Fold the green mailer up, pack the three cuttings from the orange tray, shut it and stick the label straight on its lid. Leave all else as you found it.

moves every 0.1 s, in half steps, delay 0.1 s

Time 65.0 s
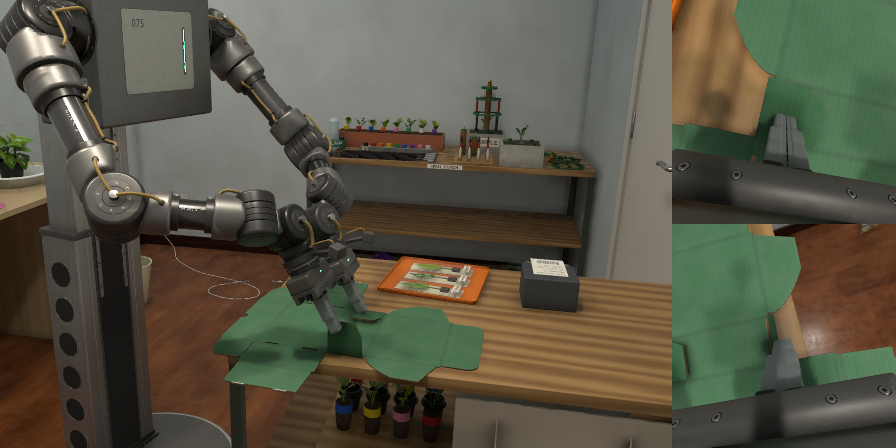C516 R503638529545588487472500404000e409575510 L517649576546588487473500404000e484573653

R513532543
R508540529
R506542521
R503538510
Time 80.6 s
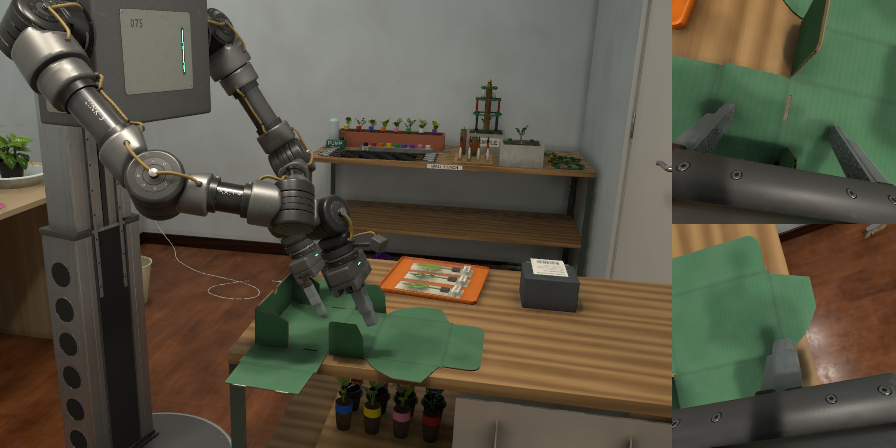C516 R519635525541591489473500404000e425567518 L500650587546588487473500404110e473584669

R515562496
R499538498
R484514502e484512490
R477494506
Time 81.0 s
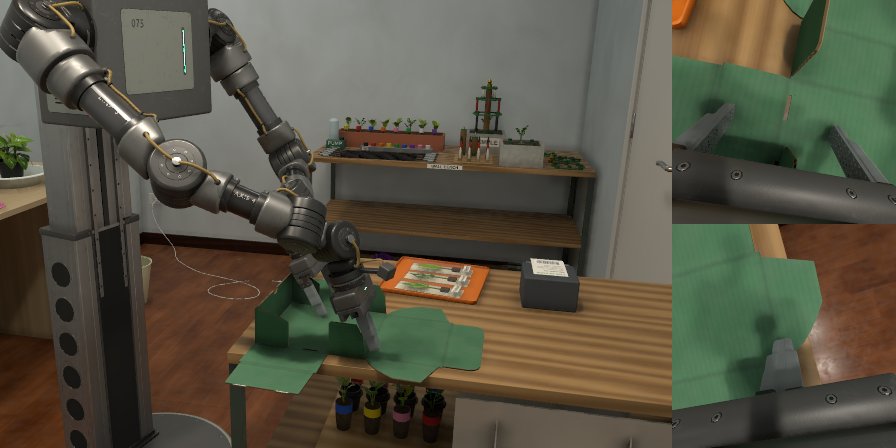C516 R520645524537592489473500404000e432563525 L500650587546588487473500404110e473584669

R479480506
R470476511
R461472512
R456470515
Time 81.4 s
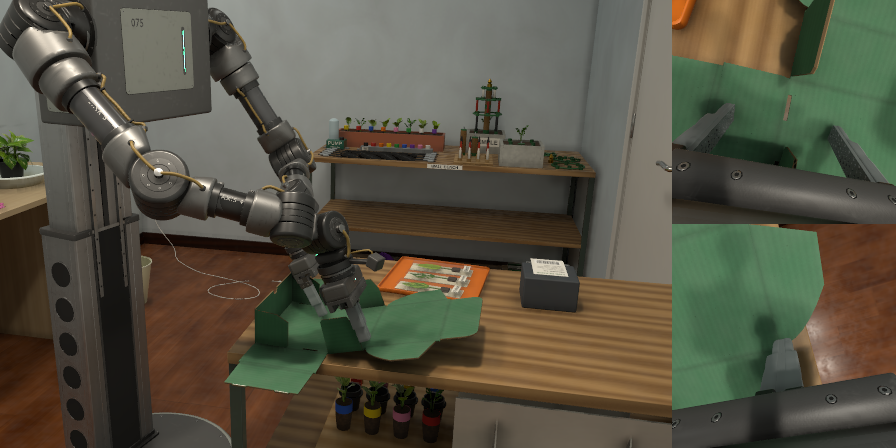C516 R515640526538592489473500404000e426567520 L499650587546588487473500404110e473584669

R451470515500498503500 L496530508
R448474515 L496530508500498497500
R446478515500500503500
R442488517
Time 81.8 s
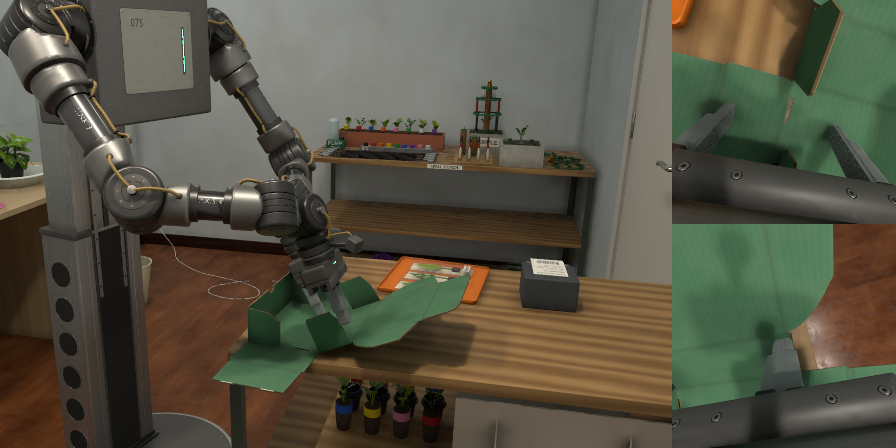C516 R505633529538592489473500404000e417573516 L499650587546588487472500404110e473584669

R444500516
R450510514e466524502
R457518511
R466522509
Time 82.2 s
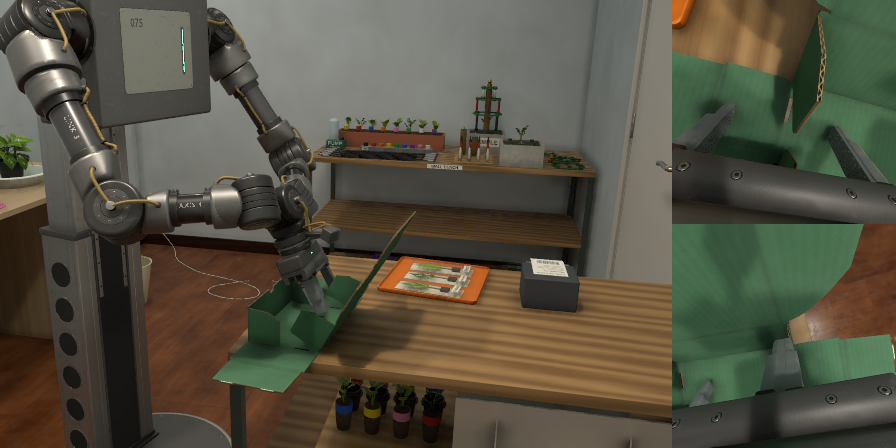C516 R494631533539592489473499404000e408579516 L499650587546588487472500404110e473584669

R474524505
L498530507
R496518498
hold
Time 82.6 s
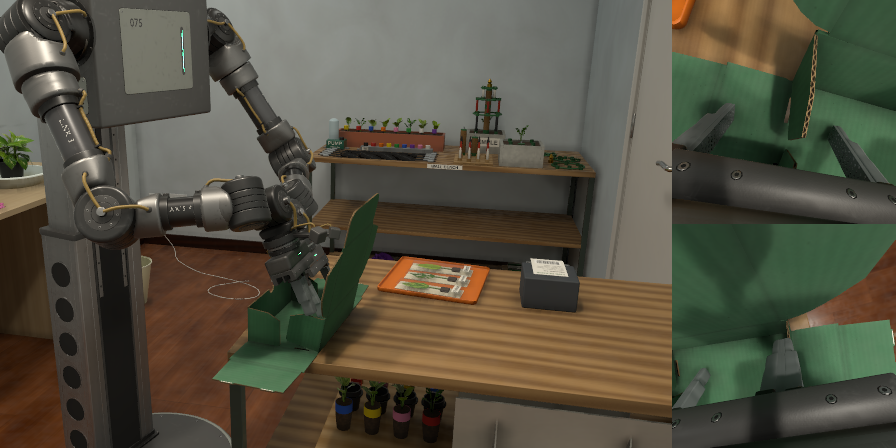C516 R490632534538592489473500404000e404581517 L499650587547587487472500404110e473584669

hold
R494520499
R487522500 L498530507500500500460
R480526500 L495524504501504502460
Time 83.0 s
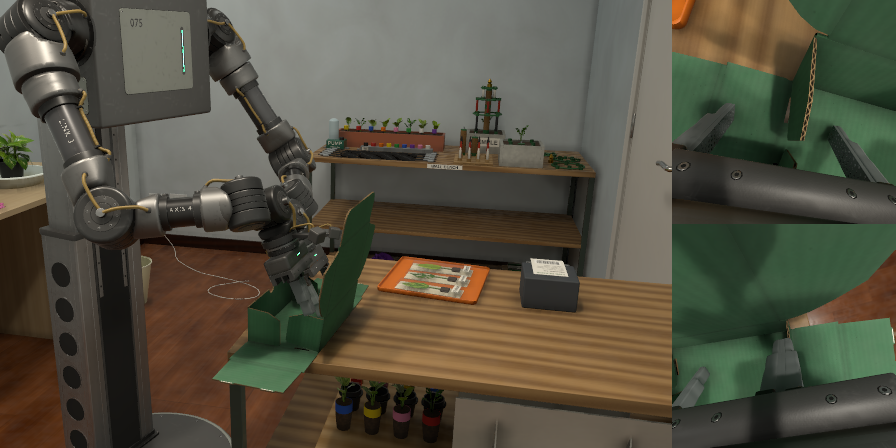C516 R489632534538592489473499404000e404582517 L499650587546588487472500404110e473584669

R484524500 L492520503501510504460
R490522497 L492518503501510504460
L494514502501506502460
L496514498500502500460
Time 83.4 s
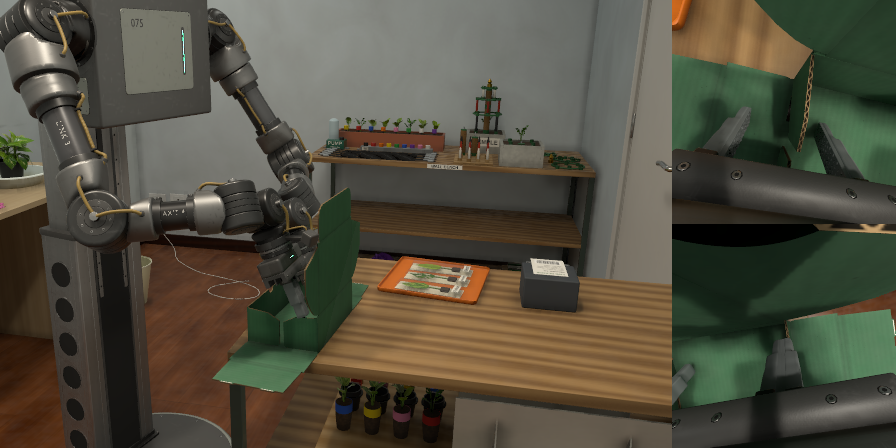C516 R486634535538592489473499404000e400583517 L499650588544589486469500405071e472585670

L496514498500502500460
L497514500500502500460
L497514500500502500460
L497514500500500500472
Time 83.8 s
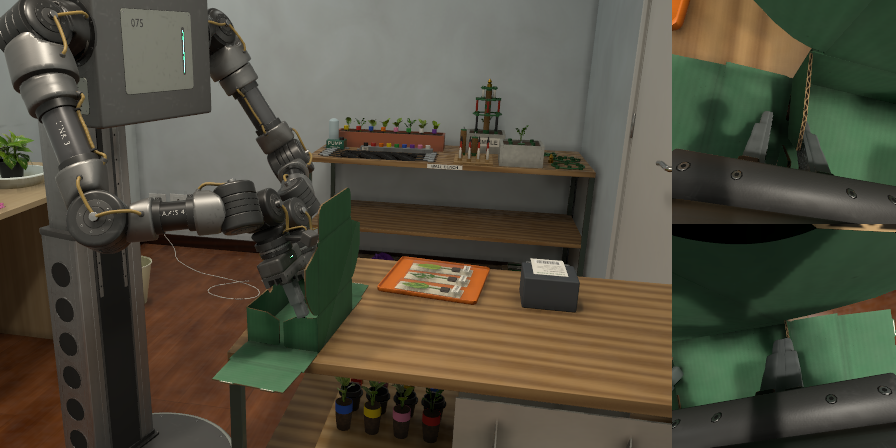C516 R486634535538592489473500404000e400583517 L498650588544589485468500405021e472585670

hold
L498516501
L497518500
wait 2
R478500472503502500500
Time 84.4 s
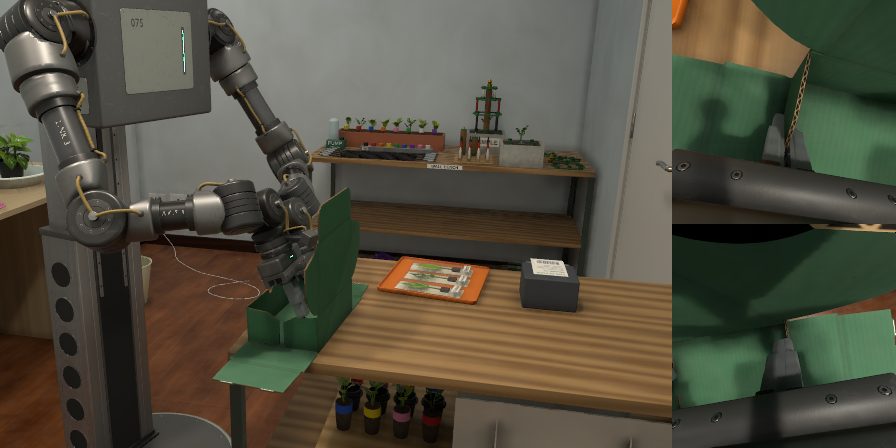C516 R486634535538592489473500404000e400583517 L498650587543589485468500405003e471585670

R457486445506504498500
R438484421505508496500
R438488424505508493500e426502454
R444506422501506494500
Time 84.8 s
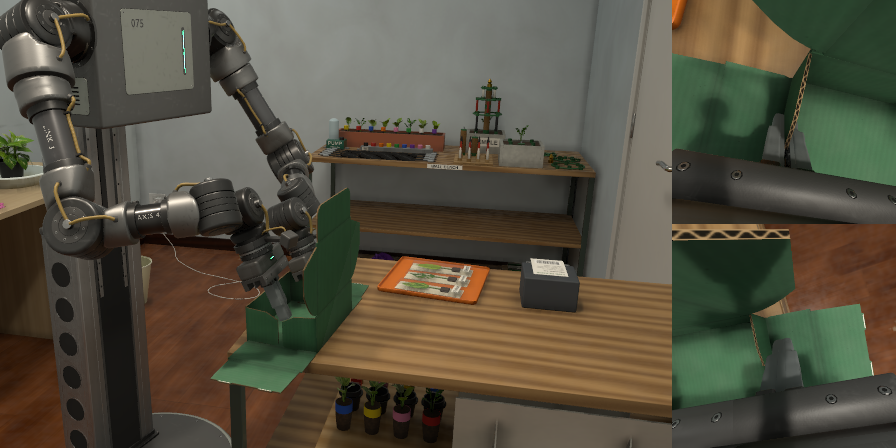C516 R478631526540591491471503404000e392585514 L498650587543589485468500405003e471585670

R455522416
R465534413497502500500
R470542409496502501500
R474548421494500502500
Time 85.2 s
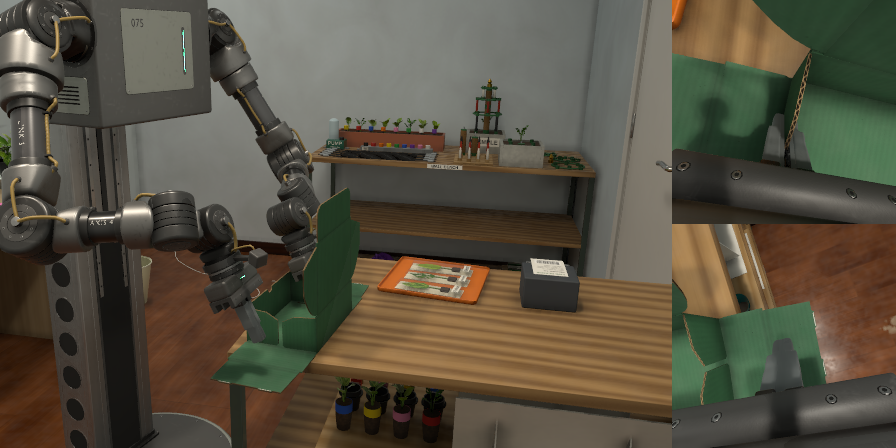C516 R467635507542590489468503405000e377583503 L498650587543589485468500405003e471585670

R478554433494500502500
R487562457
R495562481
R502546499
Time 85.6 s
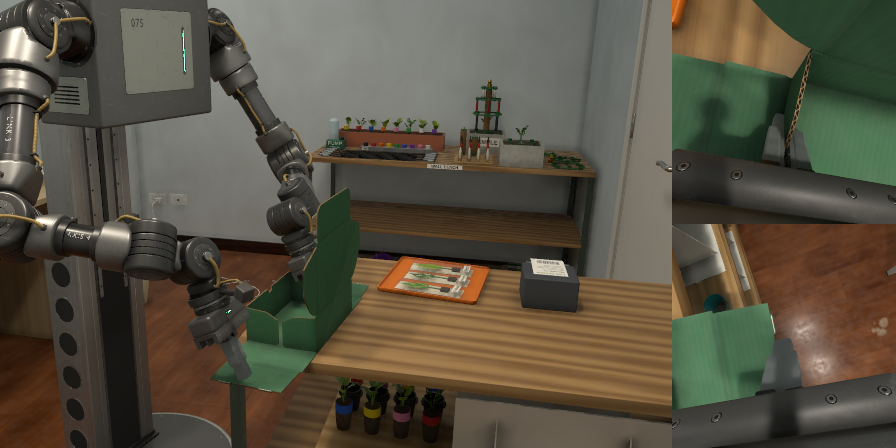C516 R463647495541590486468500405000e369581498 L498650587543589485468500405003e471585670

R506524511
R507508515
R505502513
R506500511
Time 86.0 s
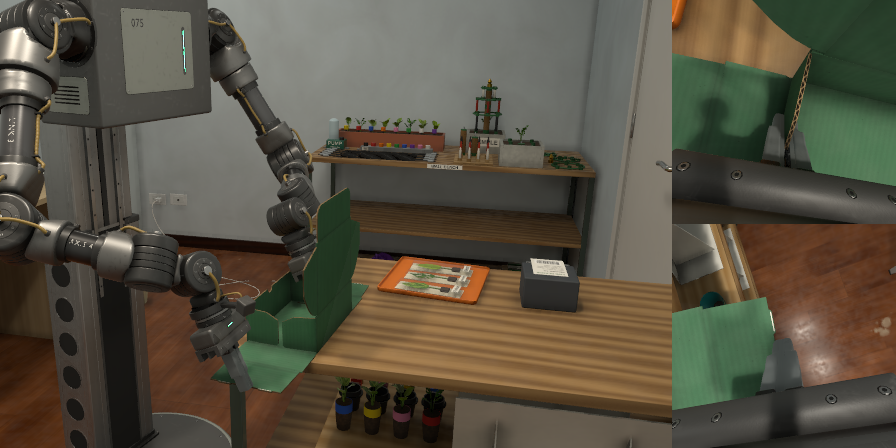C516 R463651497541590486467500405000e369582499 L498650587543589485468500405003e471585670

R506496511
R506488511
R506482511
R505476513
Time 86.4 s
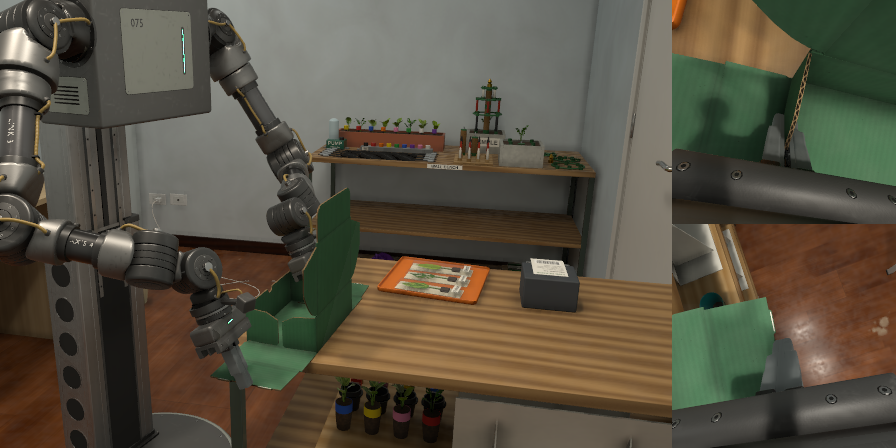C516 R463649497540590485467499406000e370582500 L498650587543589485468500405003e471585670

R508470517504498499500
R510466523508498497500e506498495
R513460530512498496500
R516462540513498497500
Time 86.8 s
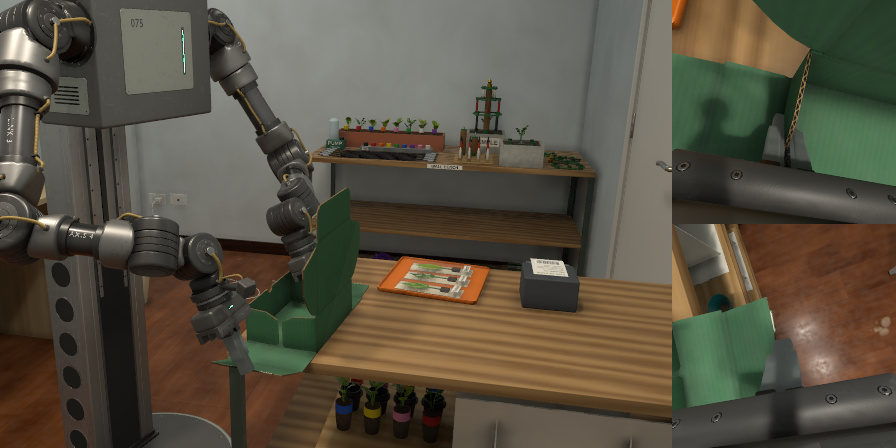C516 R464643499541590487467501406000e370581499 L498650587543589485468500405003e472585670

R521468552513498497540
R525484564515496496540
R527502573513496497540 L498518501
R519506544509498498534
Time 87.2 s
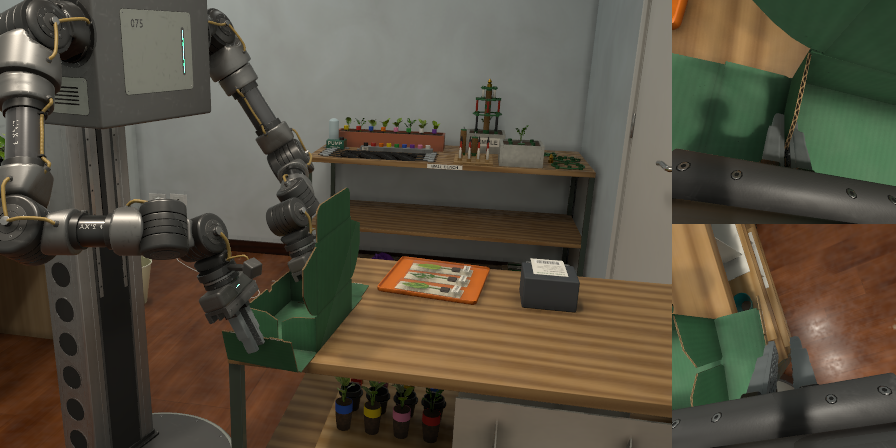C516 R467637509544590495469510406023e374582501 L498650587544589485468500405003e472585670

R508502517
hold
R503502500
hold
